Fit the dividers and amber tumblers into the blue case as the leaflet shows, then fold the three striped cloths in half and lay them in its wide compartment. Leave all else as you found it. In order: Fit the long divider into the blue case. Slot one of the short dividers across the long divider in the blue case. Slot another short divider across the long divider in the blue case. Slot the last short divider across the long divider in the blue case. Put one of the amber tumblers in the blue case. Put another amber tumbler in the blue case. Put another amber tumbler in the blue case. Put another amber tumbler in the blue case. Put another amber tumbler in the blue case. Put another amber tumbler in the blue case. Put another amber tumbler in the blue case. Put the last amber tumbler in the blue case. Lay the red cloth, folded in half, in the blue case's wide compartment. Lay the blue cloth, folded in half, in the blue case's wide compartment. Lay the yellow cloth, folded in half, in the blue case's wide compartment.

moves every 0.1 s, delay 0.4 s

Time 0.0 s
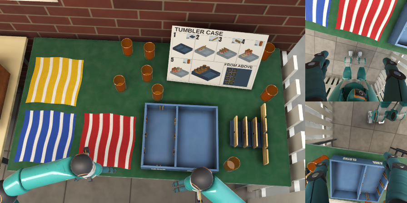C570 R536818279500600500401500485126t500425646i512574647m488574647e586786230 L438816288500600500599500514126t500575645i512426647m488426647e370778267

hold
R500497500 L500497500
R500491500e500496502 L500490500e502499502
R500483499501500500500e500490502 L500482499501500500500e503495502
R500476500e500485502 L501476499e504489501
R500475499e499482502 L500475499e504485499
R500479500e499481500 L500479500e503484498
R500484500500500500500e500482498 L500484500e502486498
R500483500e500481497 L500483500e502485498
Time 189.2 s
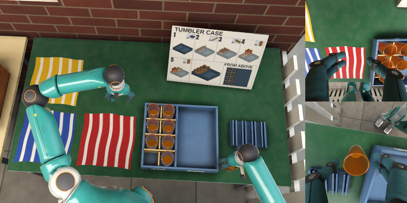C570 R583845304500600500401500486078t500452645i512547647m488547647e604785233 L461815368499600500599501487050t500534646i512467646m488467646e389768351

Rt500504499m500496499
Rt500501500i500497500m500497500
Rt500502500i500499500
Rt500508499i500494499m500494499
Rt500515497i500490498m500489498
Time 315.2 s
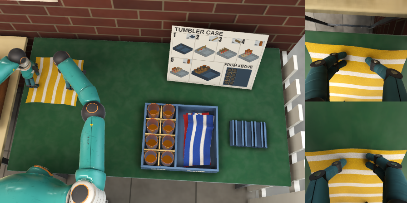C570 R398860408500600499495499400045t500468645i512531646m488530646e437795345 L349860410500600499505501600045t500531645i512469646m488469646e315792345

Rt500502500m500499500
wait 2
Rt500506499i500495499m500497499 L500504500t500495500i500505500m500506500
Rt500514497i500489498m500491498
R500504500500500500500t500522493i500483496m500485496 Li500506500
Rt500521493i500484496m500485496 Lt500495500i500506500m500506500
Rt500516495i500486497m500487497 Lt500495500i500506500m500506500
Rt500509498i500489498m500490498 Lt500495500i500506500m500506500
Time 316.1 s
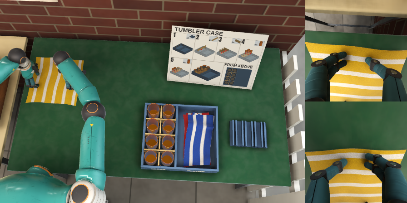C570 R398860408500600499495499400038t500471645i512528646m488526645e437795345 L349860410500600499505501600043t500530646i512470647m488471647e315792345

R500502501t500507499i500491499m500492499 Lt500494500i500506500m500506500
Rt500506499i500492499m500493499 Lt500494500i500506500m500506500
Rt500507498i500492498m500493498 Lt500494500i500506500m500506500
Rt500508497i500491497m500492498 Lt500494499i500506499m500507499
Rt500508497i500492497m500492497 Lt500498499i500506499m500507499
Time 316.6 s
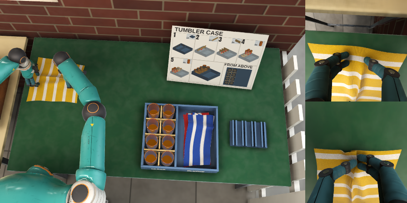C570 R398861408500600499495499400000t500495638i512509642m488508642e438796345 L350859410500600499505501600033t500527646i512477647m488478647e315792345

Rm500492498 Li500506499m500507499
Rt500508497i500493498m500493498 Li500505500
Ri500493498 Li500504500m500505500
Rt500507497i500492498m500494498 Lt500500501i500504500m500505500
Rm500493497 Li500505500m500505500
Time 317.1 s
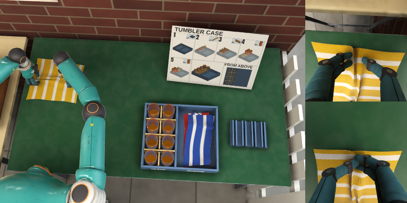C570 R398862408500600499495499400000t500499638i512503642m488503641e438796345 L350860410500600499505501600021t500522646i512484646m488486647e315792345

Rt500508496i500491497m500492497 Li500505500m500505500
Li500505500m500505500
Rm500492497 L499505499i500505500m500505500
Rt500509496i500491496m500491496 Li500505500m500506500
Li500505500
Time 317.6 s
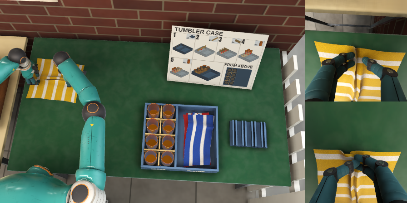C570 R398861407500600499495499400000t500500639i512503643m488502642e438796345 L350859410500600499506501600015t500523646i512490647m488492647e315792345

Li500505500
Rt500510495i500490496m500491496 Lt500489497i500506497m500507497
Lt500481493i500511494m500513493
Lt500474489i500515491m500517490
Ri500489495m500490495
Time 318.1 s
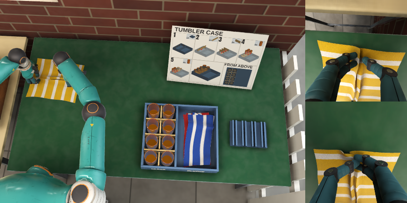C570 R398861407500600499495499400000t500500640i512502643m488501643e438796345 L350859410500600499506501600010t500523646i512497647m488497647e314792345

Rt500507496i500492497m500492497 Lt500484493i500509495m500510494
Rt500493501i500505500m500506500 Lt500496498i500494500m500494500
Rt500476505i500519503m500522503 Lt500511501i500478502m500475502
Rt500470505i500525503m500529503 Lt500517502i500473502m500469502
Rt500472505i500527504m500530503 Lt500520502i500473502m500469502
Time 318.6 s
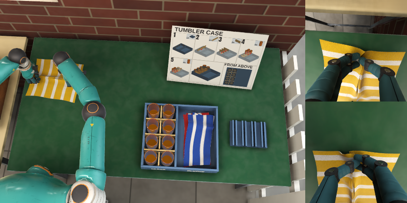C570 R398861407500600499495499400000t500501640i512502643m488501643e438796345 L350860410500600499506501600000t500515644i512501644m488503644e315792345

Rt500474503i500527502m500526502 Lt500517502i500472501m500473501
Rt500479502i500523501m500520501 Lt500513501i500477500m500479500
Rt500484501i500521501m500516501 Li500482500m500484500
R500504501t500485501i500517501 Lt500506501i500491500m500491500
R500503501t500486501 L500503501t500496500i500507500m500506500
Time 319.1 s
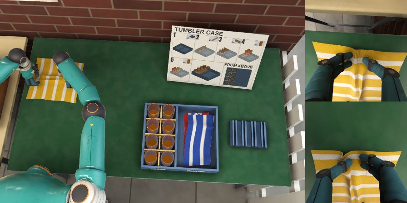C570 R398861408500600500495500400030t500476644i512521645m488525645e438795345 L349860410500600499505501600036t500529645i512477645m488476646e315792345

Rt500497501i500503501m500502501 Lt500487498i500517499m500516499
Rt500506500i500493500m500493500 Lt500479494i500524497m500523497
R501502502t500514498i500486499m500486499 L500502500t500479494i500520497m500520497
Rt500520494i500480497m500481497 Lt500488497i500513498m500513498
Rt500514496i500484498m500485498 Lt500498501i500505500m500505500
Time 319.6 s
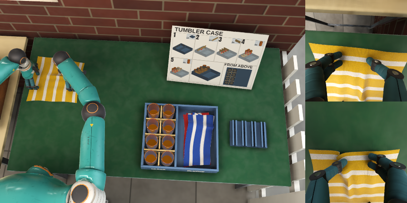C570 R398861407500600499495499400051t500469644i512538645m488537646e438795345 L349860410500600499505501600049t500530645i512465646m488465646e315792345

R500501500t500507499i500491499 Lt500503504i500501502m500501502
Rt500499502i500497501m500498501 Lt500505503i500499502m500499502
R500501500t500497503i500500501 Lt500504503i500499502
R500502500t500497503i500501502m500501502 Lm500499501
Rt500497502m500502501 Lt500502501i500498501m500498501
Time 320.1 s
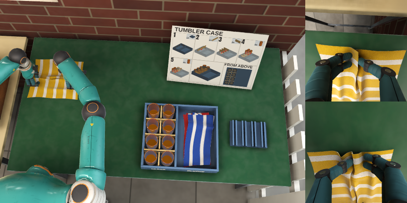C570 R398861408500600499495499400016t500487640i512521644m488521644e438795345 L349860410500600498505502600012t500512641i512483643m488483643e315792345

Rt500485502i500509502m500510502
Rt500484502i500514502m500515502 Lt500502501i500498501
Ri500516502m500516502
Rt500491501i500515502m500515501 Lm500498501
Rt500494500i500512501
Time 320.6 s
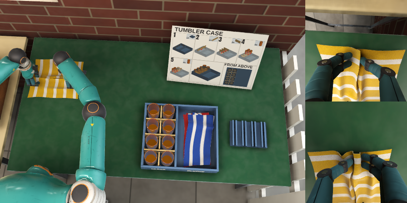C570 R398861408500600499495499400021t500482644i512520645m488520645e438795345 L349860410500600498505502600017t500517644i512483645m488482645e315792345

Rt500495500m500509501
Ri500508501m500506501 Lt500502501
Rm500504501
Ri500505502m500503501
hold
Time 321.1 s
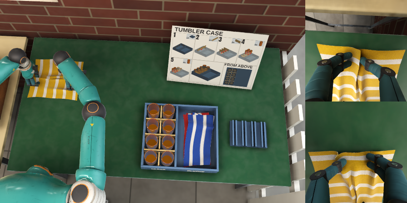C570 R398860408500600499495499400050t500467645i512533646m488535646e438795345 L349860410500600498505502600018t500517644i512483645m488482646e315792345

Rt500498500m500502501
Ri500504502m500501501
Rt500499501m500500501
Rm500499501
R500504500t500497501i500506501m500501500 Li500498501
R500501500t500497500 L500498500t500505501i500495501m500496501
R500496500 L500493500t500512501i500489501m500490501
R500488500m500500499 L499486501t500515501i500486501m500487501
R500482499501500500500t500499500i500500499m500498500 L499482500501500500500t500513500i500488500m500489500
R498484494504500500500t500501500i500496499m500498500 L500484494504500500500i500493500m500493500
R498490488508500499500t500502500 L500489488508500499500
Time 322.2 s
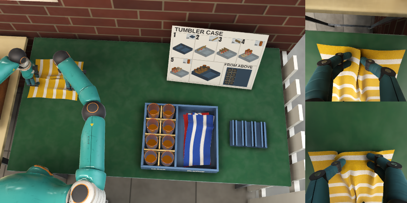C570 R398860408500600499495499400053t500465646i512536648m488535647e438795345 L350859409500600498506502600026t500521645i512479646m488478646e314791345

R499495483512500499500 L499495484512500499500t500501500
R498499479514500500500i500498500 L499498480514500498500
R497502478514500500500 L500501478514500498500
R497505479512500500500 L500504479513500499500
R498509486508500500500 L500508485508501499500
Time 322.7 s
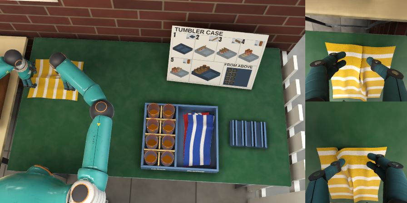C570 R398853404501599511495511401051t500465646i512534647m488533647e450792345 L349851406500599510505490599050t500534645i512467647m488468647e301786343

R499513492 L500512492503501499500
R499512497 L500512497
R500509498 L500509498
L500505499
L500502499
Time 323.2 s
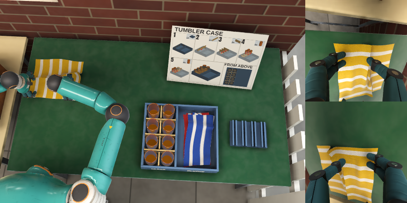C570 R397856395502595530495530405050t500466646i512533647m488533647e461795342 L349854397502596529505470595050t500534645i512467647m488468647e287787338

R500501500
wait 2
Ri500501500
R500501500
Rm500501499 L500501501
L500502501
R500502500
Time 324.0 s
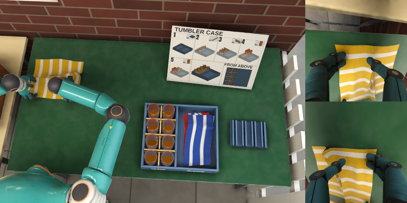C570 R397858395502596529495529405050t500466646i512532647m488532647e461796342 L349857397502596529505471595050t500534645i512467647m488468647e287788338

Ri500502499 L500502500
Ri500502500
Rm500500501 L500502501
Lm500499500
Ri500503501
hold
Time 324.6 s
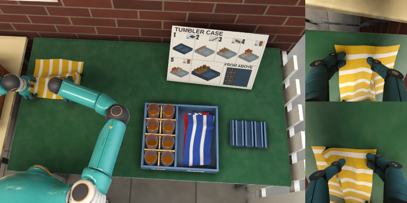C570 R397858395502596529495529405050t500466646i512532646m488533646e461796342 L349857397502596529505471595050t500534645i512468647m488468647e287788338

L500502500
R500501499 L500502498i500499500
R500502497m500501501 L500502496
R500502494 L500502494
R500502491i500504501 L499502491m500498500
R500503489m500504501 L499503489m500497501
R500503488m500504500 L499503488i500497501
R500504486i500505501m500505500 L500504487i500496501m500496501
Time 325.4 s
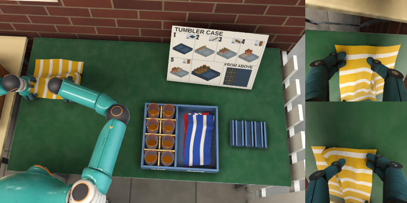C570 R397858394502596529495529405048t500466646i512532646m488531647e462796342 L349857396502596529505471595049t500534645i512468646m488469646e287788338

R499505485i500506501m500506500 L500505486i500495501m500495501
R499505485 L499505485m500494501
R500505485i500508501m500507501 L499505485i500493501m500493501
R500505485i500509502 L499506485i500492502m500492501
R500505486i500510501m500508501 L499506485i500491502m500491501
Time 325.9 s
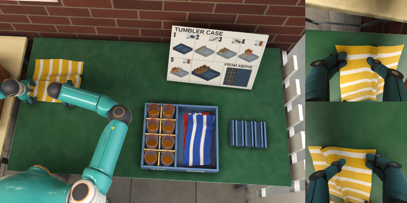C570 R396858388502595530495530405047t500466646i512530646m488530646e464797341 L349858391502595530505470595047t500534645i512470646m488470646e284788336

R500506487i500511502m500509502 L498506486i500490502m500490502
R500506488i500512502 L498506488i500489502m500489502
R500505489i500513502m500511502 L499506489i500488502m500488502
R500505492i500514502 L499506491i500487502m500487502
R500505494i500514502m500512502 Li500486502m500486502
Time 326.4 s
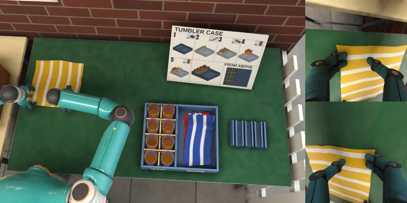C570 R396859382501595530495530405047t500466646i512529646m488530646e466797340 L348858384502595530505470595046t500534645i512472646m488471646e281788335

Ri500515502m500512501 L499505496i500485502m500486502
Rm500512501 Li500485502m500485502
Ri500515502m500513501 Li500485502
Lm500486501
Ri500515501 Li500485501m500486501
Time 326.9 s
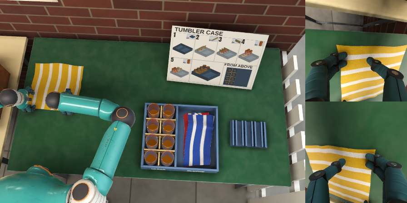C570 R396858379501595530495530405048t500466646i512530646m488531646e466797340 L348858381502595530505470595047t500534645i512471646m488470646e280788334

R501504497i500515501 L499505497
R501499497i500516501 L499501496
R500493498 L499494498
R500487502499500500500i500510501 L500487501499500500500i500490501
R500485508497500500500i500501500m500496500 L501486507497500500500i500499500m500501500
R501492515494500500500i500490499m500491499 L502492515494500501500i500509499m500509499
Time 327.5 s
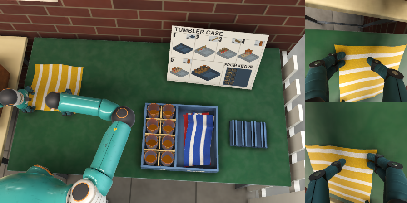C570 R396858378502596529495529405054t500466646i512537647m488537647e467797340 L348857381502596529505471595054t500534645i512464647m488463647e280788334

R501499521492500501500i500488499m500491499 L503499520491499501500i500512499m500511499
R501501523491500501500i500490499m500494499 L503501522490499501500
R501501522490500500500i500494500m500497500 L502502522490500500500
R501501522491500500500i500497500 L502501522491500500500m500502500
R501502523491500500500 L502502521491500501500
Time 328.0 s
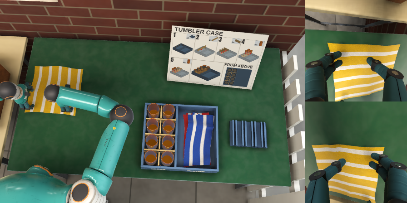C570 R396853384501598521495521402054t500466646i512539647m488536647e464794341 L349852386501598520505480598055t500534645i512462647m488462647e284786337

R501503522491500500500 L503503521491500501500i500501500
R501507518493500501500 L502507517493500501500
R500511511 L501511510496500501500
R500513505500500500500 L500513505
R500511502 L500511502
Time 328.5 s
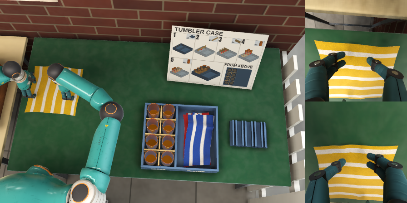C570 R397854396501600501495501400050t500466646i512533647m488533647e452794344 L350853398500600500505500600051t500534646i512466647m488467647e298788343

R501507501 L500507501
hold
R500502500
hold
R500501500
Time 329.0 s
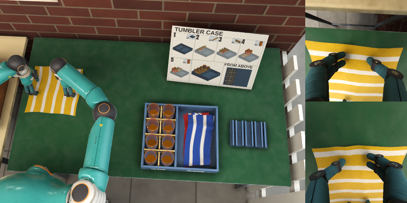C570 R397859399500600500495500400050t500466646i512533647m488533647e448796345 L351858400500600498505502600051t500534646i512467647m488467647e304791344

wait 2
R500500498 L500501498
R500500496 L500500496
R500500494 L500500495
R500500492 L500501494
R500501493499500500500 L500502494
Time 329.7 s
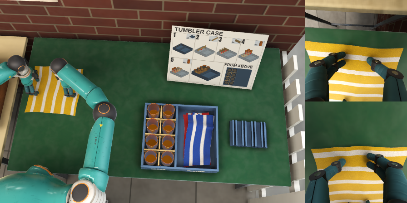C570 R397859399500600500495500400050t500466646i512533647m488533647e448796344 L351858400500600498505502600051t500534646i512467647m488467647e304791344

R499501495 L500501496
R499501497 L499501498
R500502499
L500501500
hold
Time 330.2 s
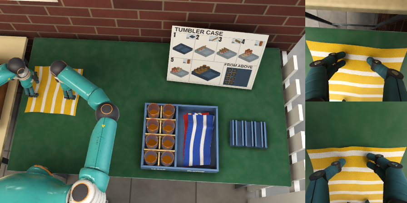C570 R397859395500600499495499400050t500466646i512533647m488533647e451797344 L350859397499600498505502600051t500534646i512467647m488467647e301791343

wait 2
L500501500
R500501500 L500502500
R500503500 L500503500
R500503500 L500503500
R500503500 L500504499
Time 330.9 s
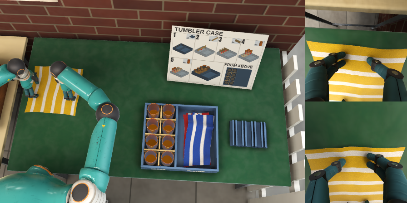C570 R397860395500600499495499400050t500466646i512533647m488533647e451797344 L350859397500600498505502600051t500534646i512467647m488467647e301791343

hold
R500503501
hold
R500503500
hold
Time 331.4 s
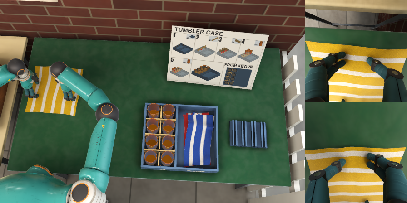C570 R397860395500600499495499400050t500466646i512533647m488533647e451797344 L350860397500600499505501600051t500534645i512467647m488467647e301791343

L500503500
hold
Rt500500499
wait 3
Rt500500501
L500503500500500500500
R500502501500500500500
hold
R500503500
hold
Rt500499500
hold
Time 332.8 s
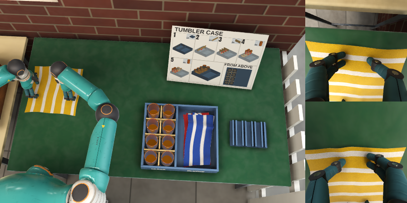C570 R397860395500600499495499400050t500466646i512533647m488533647e450798344 L350860397500600499505501600051t500534645i512467647m488467647e301791343

Lt500499501
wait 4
Ri500499501
Rt500502500i500497500m500497500 L500504499t500496500i500503500m500502500
Rt500505500i500495500m500495500 Lt500494499i500505500m500505500
Ri500495500m500495500
Rt500505500m500495500 Lt500494499i500505500m500505500
Rt500505500i500495500m500495500 Lt500495500i500505500m500505500
Rt500505500i500495500m500495500 Lt500495500i500505500m500505500
Rt500505500i500495500m500495500 Lt500495500i500505500m500505500
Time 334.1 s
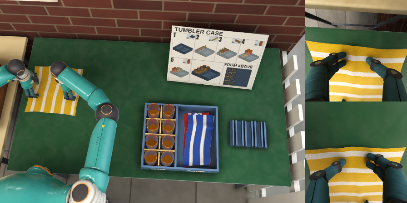C570 R397860395500600499495499400045t500469646i512532647m488530647e450798344 L350860397500600499505501600045t500531646i512469647m488470647e300791343

Rt500505500i500495500m500495500 Lt500495500i500505500m500505500
Rt500505500i500495500m500495500 Lt500495500i500505500m500505500
Rt500505500i500495500m500495500 Lt500495500i500505500m500505500
Rt500505500i500494500m500494500 Lt500499500i500505500m500505500
Rt500506500m500494500 Li500505500m500505500
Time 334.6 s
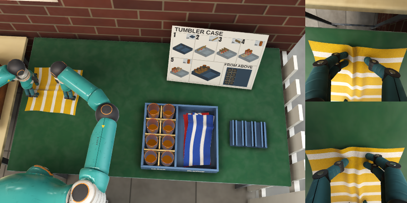C570 R397860395500600499495499400034t500475646i512529647m488523647e450798344 L350859397500600499505501600035t500527646i512475647m488476647e301791343

Rt500506500i500494500m500494500 Li500505500m500505500
Rt500506500i500494500m500494500 Li500506500m500505500
Rt500506500i500494500m500494500 Li500506500m500505500
Rt500506500i500494500m500494500 Li500506500m500505500
R500503500t500507500i500494500m500494500 L500503500i500506500m500506500
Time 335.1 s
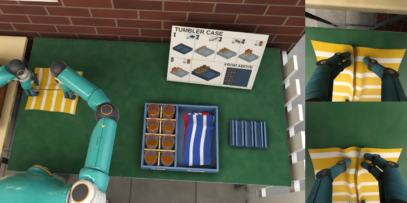C570 R397860395500600499495499400023t500481646i512525647m488517647e450798344 L350859397500600499505501600029t500527646i512480647m488482647e300791343

Rt500507500i500494500m500494500 Li500506500m500506500
Rt500507499i500494499m500493499 L500504501i500506500m500506500
Rt500507499i500494499m500493499 Li500507500m500506500
Rt500507499i500494500m500497499 Li500507499m500506499
Rt500502499 Li500507499m500506499
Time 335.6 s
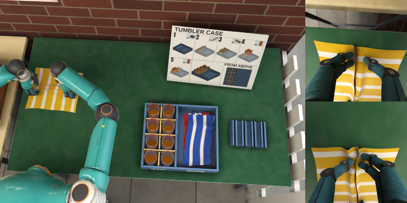C570 R397860395500600499495499400009t500488646i512518647m488511647e451797344 L350859397500600499505501600022t500527646i512486647m488489647e301791343

Ri500495500 L499503501i500501499m500506499
Ri500494500 Lm500505500
Ri500494499 L500504500t500496499i500503499m500501499
Rt500503499i500498499 Lt500492498i500506498m500502498
Rt500506498i500496498m500495498 Lm500502498
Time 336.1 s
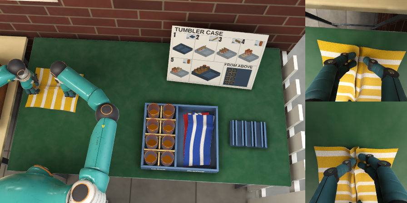C570 R397860395500600499495499400003t500491646i512512647m488510648e451797344 L350859397500600499505501600014t500526646i512493647m488496646e301791343

R501503501t500509496i500494497m500493497
Lt500496499i500503499m500502499
L499504499t500496499
hold
hold
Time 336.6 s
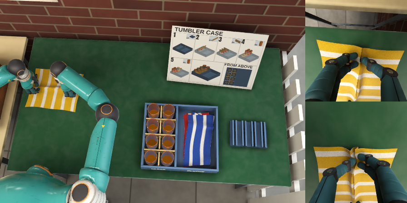C570 R397860395500600499495499400001t500492646i512511647m488510647e451797344 L351860397500600499505501600006t500521644i512497645m488499645e301791343

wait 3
R500504500
hold
R501503500
hold
hold
Rt500509496i500493498m500491497 Lt500494499i500504499m500504499
Rt500514493i500490496m500487494 Lt500489497i500507497m500508497
R500502501t500515493i500489496m500486494 L499503500t500488496
Lt500489496i500508496m500508496
L500503500t500490496m500508496
R501502500i500489495 L500502500500500500500i500507497
hold
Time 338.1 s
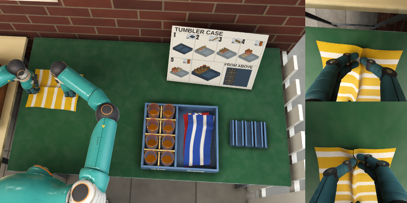C570 R397860395500600499495499400000t500493645i512509646m488509647e451797344 L350860397500600499505501600000t500518644i512499644m488501645e301791343

R501502501 Lt500491497
R501501501
hold
R501502501 L500502500
Li500507497
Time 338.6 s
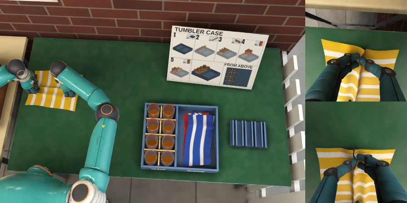C570 R397860395500600499495499400000t500494645i512509646m488509647e451797344 L350859397500600499505501600000t500515643i512501644m488501645e300791343

hold
Lt500491497m500509496
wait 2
R500500500 L499501501
R500498500 L499499501i500507497
R501496501 L500496500
R501494501 L500495500t500490497m500509496
R500493500 L499493500i500507497
R500492499 L499492500t500490496
R501490500 L499490500t500490496i500509496m500510495
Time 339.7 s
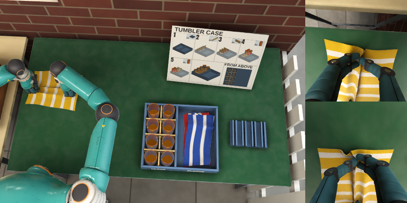C570 R397859395500600499495499400000t500495644i512508646m488508647e451797344 L351859397500600499505501600000t500515643i512501644m488502645e300791343

R501489500 L500489500t500489496
R500487499 L500487500
R500486499 L499486500
R500485500 L499485499
R501485500 L500485499t500489495
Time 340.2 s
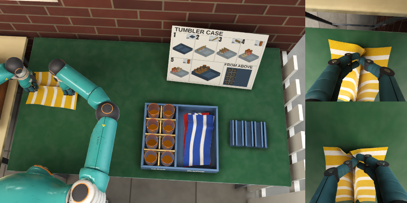C570 R397854395500600499495499400000t500495644i512508646m488508647e451794344 L351853397500600499505501600000t500515644i512501645m488502646e300788343

R501484500 L500484500i500509496
R500483500 L500483500
R500482500 L499483500
R500482499 L499482499500499500500
R501482499 L500481499
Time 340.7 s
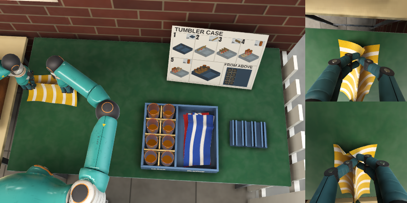C570 R397845395500600499495499400000t500495644i512508646m488508647e452790345 L350845396500600499505501600000t500515644i512501645m488502646e299784343

R501482500 L500481500
R500481500500499500500 L499481500500500500500
R500480500 L499480500
R500478499501500499500 L500479499
R500479499 L500478500
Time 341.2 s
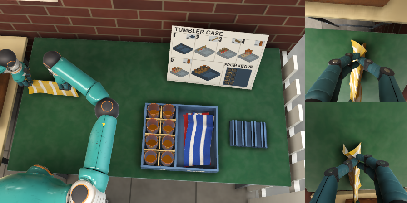C570 R397835394500600499495499400000t500495644i512508646m488508647e452785345 L350835396500600499505501600000t500515644i512502645m488502646e298779343

R500481500e499486500 L499480500
R501483500 L499483500
R501486500 L500487500
R500490500 L500491500
L500496500
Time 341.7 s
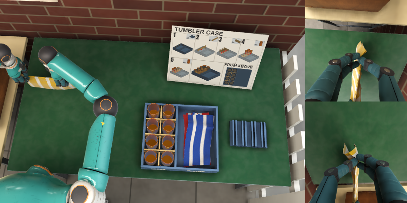C570 R397824394500600500495500400000t500495644i512508646m488508647e451779345 L350823396500600500505500600000t500515644i512502645m488502646e299773342

R501499500
hold
hold
hold
hold
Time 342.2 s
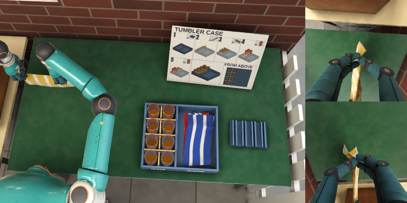C570 R397819394500600500495500400000t500495644i512508646m488508647e451776345 L350819396500600500505500600000t500515644i512502645m488502646e299771342

hold
hold
hold
hold
hold
